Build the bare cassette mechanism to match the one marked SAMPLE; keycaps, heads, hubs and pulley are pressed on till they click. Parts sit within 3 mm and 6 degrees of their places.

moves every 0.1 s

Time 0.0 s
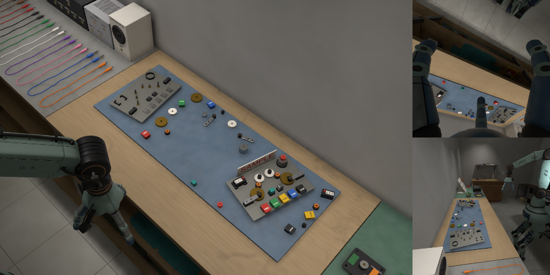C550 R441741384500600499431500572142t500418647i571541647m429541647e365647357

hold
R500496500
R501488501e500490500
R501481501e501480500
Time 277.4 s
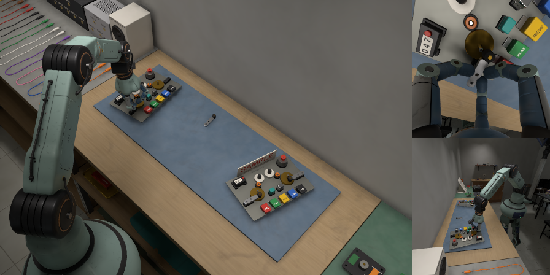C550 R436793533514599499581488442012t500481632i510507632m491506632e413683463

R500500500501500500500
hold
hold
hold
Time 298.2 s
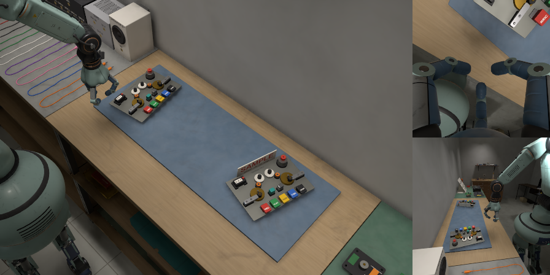C550 R410767518500600499582499442035t500474632i521513632m478512632e359646480

hold
hold
hold
hold
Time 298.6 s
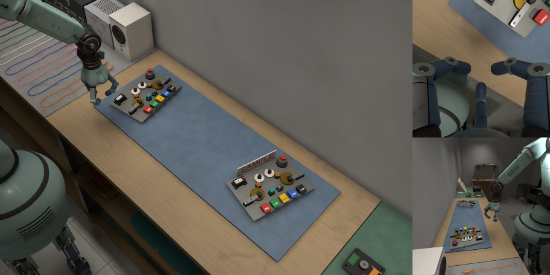C550 R410767518500600499582499442035t500474632i521513632m478512632e359646480

done
